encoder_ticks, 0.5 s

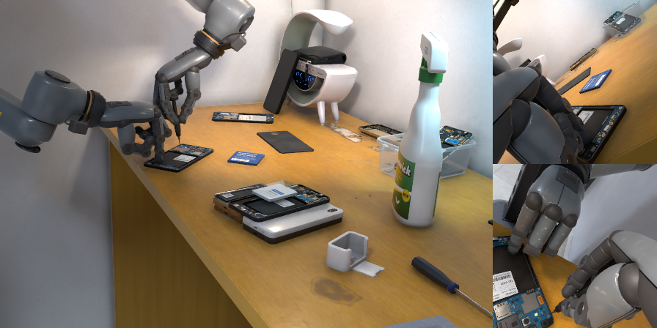R joints 58 24 -64 51 100 -91 -117, 543 -102 64, 0 0 -100, -86 50 0, 0, tips 17 38 123, 24 53 124, 6 56 124, -14 43 56. L joints 10 1 -66 66 -66 -46 97, 464 -154 16, 46 -13 -88, -85 23 -48, 0, tips 23 -43 81, 23 -40 121, 6 -44 75, -13 -40 67. Torso joints 721. Base. Camera -174 -1048 377, 65 68 -32, 73 -68 4
2713,2317,1316,2632,3188,1012,715,0,17,38,123,24,53,124,6,56,124,-14,43,56,2165,2062,1298,2795,1296,1529,3152,0,23,-43,81,23,-40,121,6,-44,75,-13,-40,67,721,0,0,2048

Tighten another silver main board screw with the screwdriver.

2717,2308,1318,2613,3187,1008,706,0,18,60,114,24,47,122,6,39,114,-14,43,56,2170,2058,1297,2778,1295,1531,3159,0,23,-44,80,23,-36,119,6,-44,76,-13,-40,67,721,0,0,2048
